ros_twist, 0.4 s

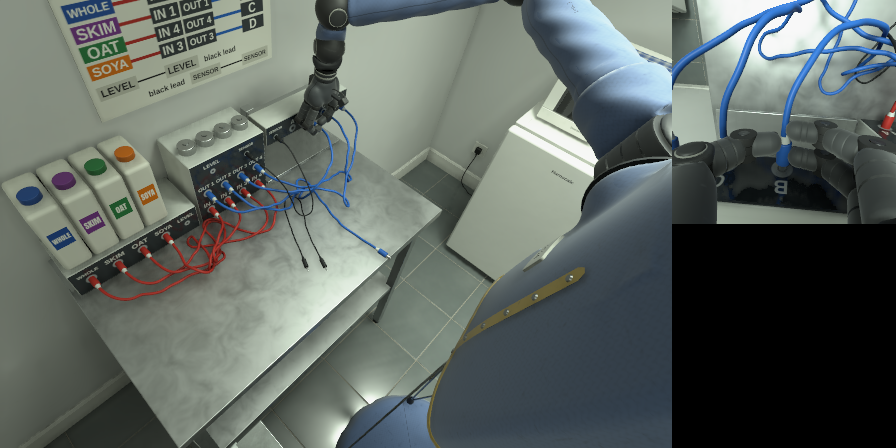R 803 -401 173, 11 -6 -99, 13 99 -4, 5, tips 0 -14 159, 15 11 159, -15 15 161. Base. Camera 244 391 898, 31 -55 -77, -80 -59 10

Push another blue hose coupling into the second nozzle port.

twist: {linear: {x: 0.022, y: -0.003, z: 0.000}, angular: {x: 0.00, y: 0.00, z: 0.00}}
gripper: {position: 0.000}
thumb: {thumb_x: 0.000, thumb_y: 0.006, thumb_z: -0.005}
index: {index_x: 0.000, index_y: -0.005, index_z: -0.003}
middle: {middle_x: 0.000, middle_y: -0.007, middle_z: -0.004}
cmd_vel: {linear: {x: 0.000, y: 0.000}, angular: {z: 0.000}}
